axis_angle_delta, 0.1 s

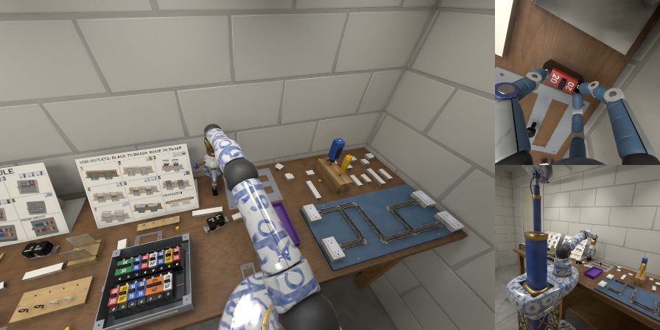R 700 128 951, 1 10 -99, 100 -8 0, 40, tips 0 -60 147, 11 6 146, -10 6 146. Base. Camera 21 130 1624, 72 -18 -67, -25 -97 0

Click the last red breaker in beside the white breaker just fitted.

position: 0.0 0.0 -0.9; rotation: -0.04 -0.96 -0.28 0.1; gripper: 4.0; thumb: 0.0 0.0 0.0; index: 0.0 0.0 0.0; middle: 0.0 0.1 0.0
